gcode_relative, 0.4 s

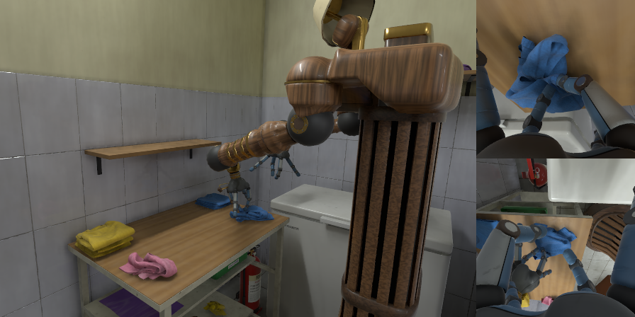R 540 -434 219, 8 9 -99, -71 70 0, 50, tips 0 -35 179, 146 0 158, 0 35 179, -145 0 158. L 630 -244 45, -24 -9 -97, 91 33 -26, 4, tips 0 12 180, 146 0 158, 0 -12 180, -145 0 158. Base. Camera -207 993 592, 57 -80 -17, -81 -58 3

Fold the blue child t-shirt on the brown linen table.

T1 G91 G1 X0.0 Y0.0 Z0.0 A0.0 B0.0 C0.0 S50.0
T2 G91 G1 X-1.7 Y0.1 Z0.0 A0.0 B0.0 C0.0 S0.0
T2 M100 (thumb) 0.0 -6.0 -3.0
T2 M100 (index) -0.3 0.0 1.0
T2 M100 (middle) 0.1 7.3 -3.9
T2 M100 (ring) 2.3 -0.1 1.3
